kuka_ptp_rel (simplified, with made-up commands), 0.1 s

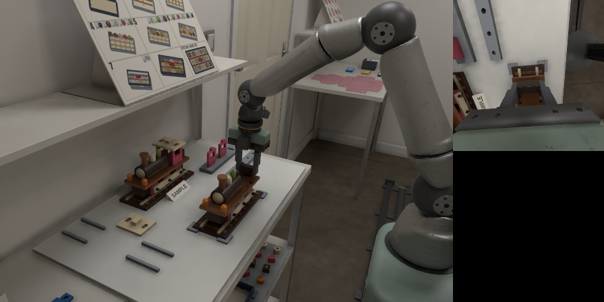R joints -11 23 -17 107 8 52 80, 520 -27 100, -1 0 -100, -100 1 1, 42. Torso joints 454. Base. Camera 165 837 591, 40 -81 -43, -89 -46 4

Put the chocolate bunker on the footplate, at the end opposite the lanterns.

PTP_REL {A1 0.00, A2 0.13, A3 0.03, A4 0.13, A5 0.06, A6 -0.26, A7 -0.02}
GRIP(36.6)
